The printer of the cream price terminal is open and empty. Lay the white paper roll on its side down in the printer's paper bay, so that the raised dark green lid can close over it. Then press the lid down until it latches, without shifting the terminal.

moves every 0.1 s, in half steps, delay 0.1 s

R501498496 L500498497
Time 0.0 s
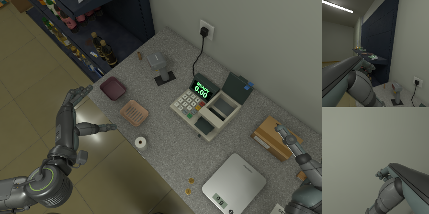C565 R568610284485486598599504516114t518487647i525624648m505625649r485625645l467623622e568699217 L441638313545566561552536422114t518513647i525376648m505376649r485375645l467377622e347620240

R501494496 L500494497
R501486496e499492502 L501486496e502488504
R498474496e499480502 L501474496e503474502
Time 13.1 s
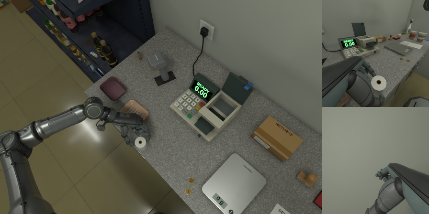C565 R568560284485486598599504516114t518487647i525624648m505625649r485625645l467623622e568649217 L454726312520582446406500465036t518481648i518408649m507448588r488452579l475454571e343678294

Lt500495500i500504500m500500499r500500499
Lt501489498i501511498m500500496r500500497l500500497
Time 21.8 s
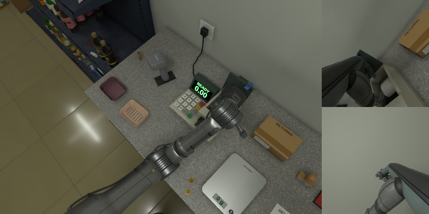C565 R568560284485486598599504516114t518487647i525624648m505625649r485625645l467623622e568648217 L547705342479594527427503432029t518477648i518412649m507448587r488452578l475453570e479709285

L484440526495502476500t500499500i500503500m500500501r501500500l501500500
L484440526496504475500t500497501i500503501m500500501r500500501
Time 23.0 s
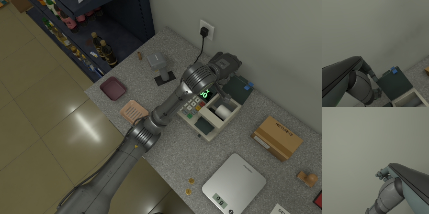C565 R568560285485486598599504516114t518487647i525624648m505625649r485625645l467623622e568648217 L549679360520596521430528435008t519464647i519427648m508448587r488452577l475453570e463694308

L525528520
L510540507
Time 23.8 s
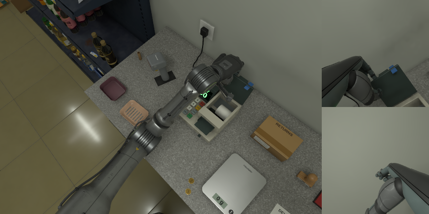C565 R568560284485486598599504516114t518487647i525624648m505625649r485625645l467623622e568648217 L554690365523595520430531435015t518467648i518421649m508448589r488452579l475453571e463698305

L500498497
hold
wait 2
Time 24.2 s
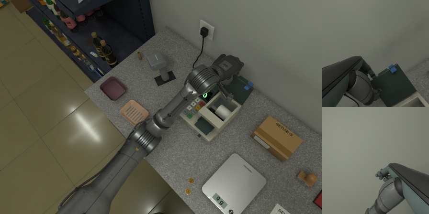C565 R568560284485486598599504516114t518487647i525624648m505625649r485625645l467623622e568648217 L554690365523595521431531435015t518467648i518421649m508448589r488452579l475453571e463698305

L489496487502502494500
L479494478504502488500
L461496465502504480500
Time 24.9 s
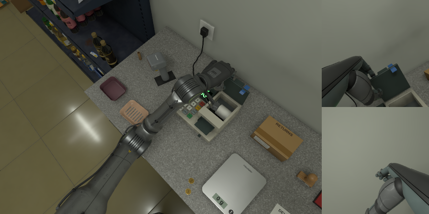C565 R568560284485486598599504516114t518487647i525624648m505625649r485625645l467623622e568648217 L547690358538590522434543438015t518467648i518421650m508448589r488452579l475453571e450708304

L450536454505514466500
L454544457503514465500
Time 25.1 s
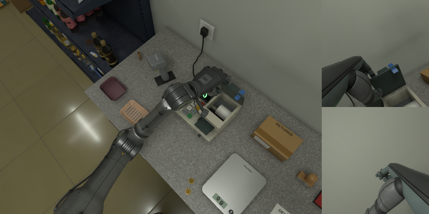C565 R567560284485486598599504516114t518487647i525624648m505625649r485625645l467623622e568648217 L543692354547585522436550441015t518467648i518421650m508448589r488452579l475453571e440715303

L456550461505514466500
L460546466504512471500
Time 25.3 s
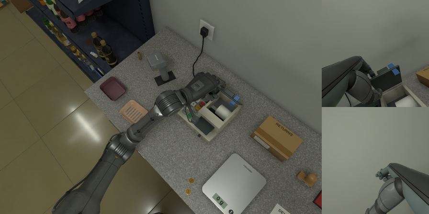C565 R568560284485486598599504516114t518487647i525624648m505625649r485625645l467623622e568648217 L539695351556580521439557444015t518467648i518421650m508448589r488452579l475453571e430721299

L465538467504510478500
L469522468502508487500
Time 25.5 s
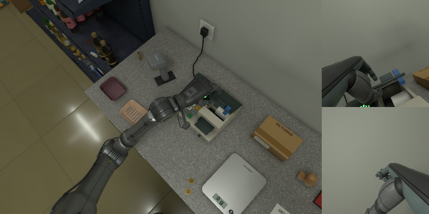C565 R568560284485486598599504516114t518487647i525624648m505625649r485625645l467623622e568648217 L536700348564574520443563447015t518468648i518421650m508448589r488452579l475453571e422726295

L471510469500504493500
L475502472
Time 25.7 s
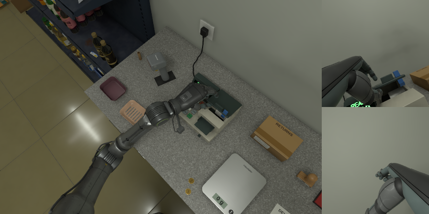C565 R568560285485486598599504516114t518487647i525624648m505625649r485625645l467623622e568648217 L533702345568571519445566449015t518468648i518421650m508448589r488452579l475453571e416729293

L481498479
L493498490
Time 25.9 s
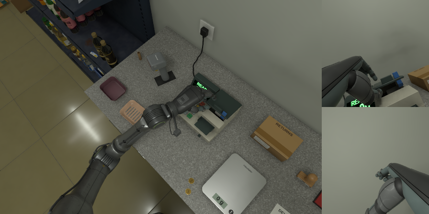C565 R568560284485486598599504516114t518487647i525624648m505625649r485625645l467623622e568648217 L530703343569570518446567449015t518468648i518421650m508448589r488452579l475453571e413729291

L504494501
L515494511
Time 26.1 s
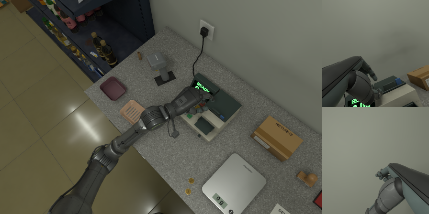C565 R568560284485486598599504516114t518487647i525624648m505625649r485625645l467623622e568648217 L529703342569570518446567449015t518468648i518421650m508448589r488452579l475453571e412730291

L518496516
L517502514
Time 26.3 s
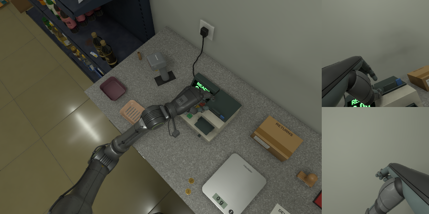C565 R568560284485486598599504516114t518487647i525624648m505625649r485625645l467623622e568648217 L530702343569570518446567449015t518468648i518421650m508448589r488452579l475453571e413729291

L515506511
L509508504
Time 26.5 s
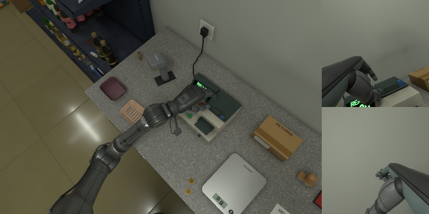C565 R568560285485486598599504516114t518487647i525624648m505625649r485625645l467623622e568648217 L532703345569570518446567449015t518468648i518421650m508448589r488452579l475453571e415729292

L504512501
L501512498
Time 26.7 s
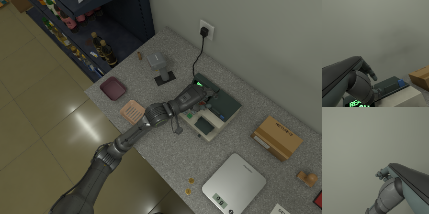C565 R568560284485486598599504516114t518487647i525624648m505625649r485625645l467623622e568648217 L533704345569570518446567449015t518467648i518421650m508448589r488452579l475453571e416729292

L500510497
L500506497
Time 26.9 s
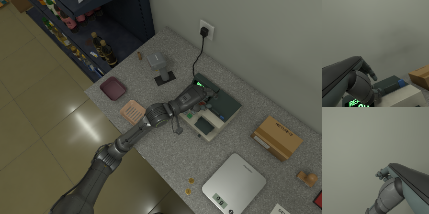C565 R568560284485486598599504516114t518487647i525624648m505625649r485625645l467623622e568648217 L533705346569570518446567449014t518466647i518421650m508448589r488452579l475453571e416730291

hold
Lt499504501
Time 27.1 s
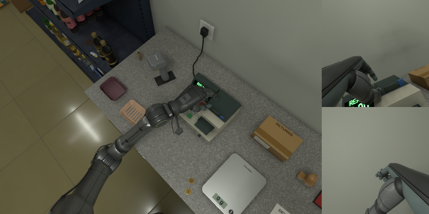C565 R567559284485486598599504516114t518487647i525624648m505625649r485625645l467623622e568648217 L533705345569570518446567450012t518465647i518421650m508448589r488452579l475453571e416730291

hold
Lt499505502
Lt499507502
L501494498
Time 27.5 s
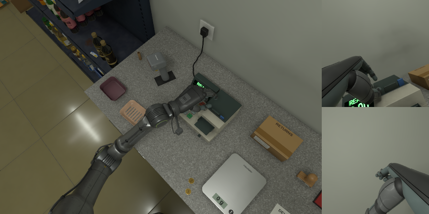C565 R568560284485486598599504516114t518487647i525624648m505625649r485625645l467623622e568649217 L533705345569570518446567449011t518464647i518421650m508448589r488452579l475453571e416730291

L501486498t499509502i500499500
L498468499t499510502
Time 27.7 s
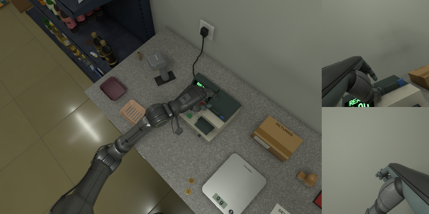C565 R568560284485486598599504516114t518487647i525624648m505625649r485625645l467623622e568649217 L533705346569570518446567449012t518465648i518421650m508448589r488452579l475453571e416730291

L491452496t499508501
L479438492t500506500i500497500
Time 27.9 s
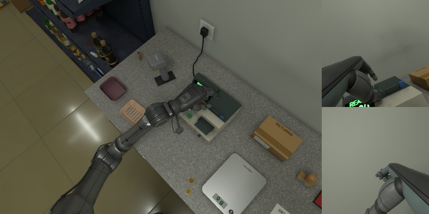C565 R568560285485486598599504516114t518487647i525624648m505625649r485625645l467623622e568649217 L533703346569570518446567449020t517472649i518421650m508448589r488452579l475453571e416729292

L469432488t500496499i500501500
L459432485t501498499i500497500
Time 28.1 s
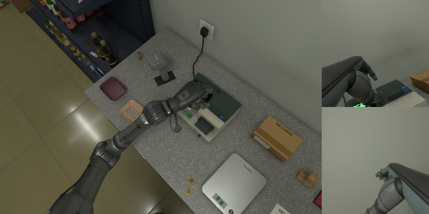C565 R568560285485486598599504516114t518487647i525624648m505625649r485625645l467623622e568648217 L531697345569570518446567449023t517474649i518419650m508448589r488452579l475453571e415726295

L453432486t501496499i500499500
L451434487t500502499i499495499
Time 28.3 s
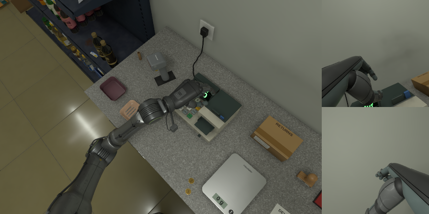C565 R568560284485486598599504516114t518487647i525624648m505625649r485625645l467623622e568648217 L528692344569570518446567449020t518471649i518419650m508448589r488452579l475453571e412723298

L455440487t500500499i500499500
L464452489t500503500i500497500
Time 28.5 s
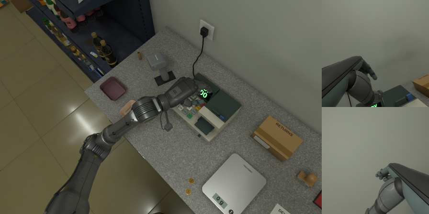C565 R568560284485486598599504516114t518487647i525624648m505625649r485625645l467623622e568648217 L523686344569570518446567449021t518472648i518417649m508448589r488452579l475453571e406719302

L475468490t500504500i500496500
L487482493
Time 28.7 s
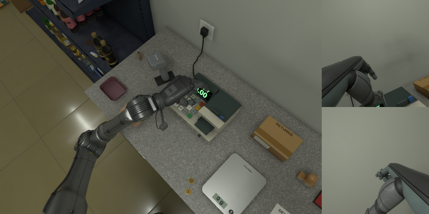C565 R568560284485486598599504516114t518487647i525624648m505625649r485625645l467623622e568648217 L520682343569570518446567449023t518472648i518416649m508448589r488452579l475453571e402714304

Lt500503500
hold
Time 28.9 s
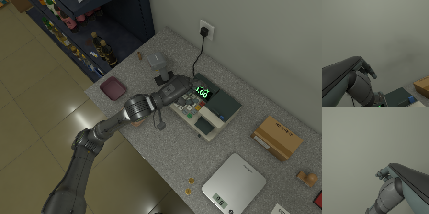C565 R568560284485486598599504516114t518487647i525624648m505625649r485625645l467623622e568648217 L519681343569570518446567449027t518475648i518413649m508448589r488452579l475453571e400712306

hold
hold
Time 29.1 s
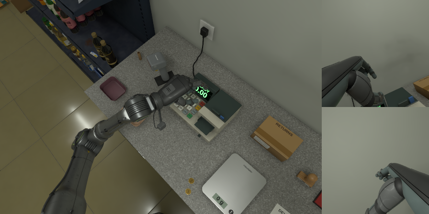C565 R568560284485486598599504516114t518487647i525624648m505625649r485625645l467623622e568648217 L519681343569570518446567449028t518476648i518413649m508448589r488452579l475453571e400712306

hold
hold
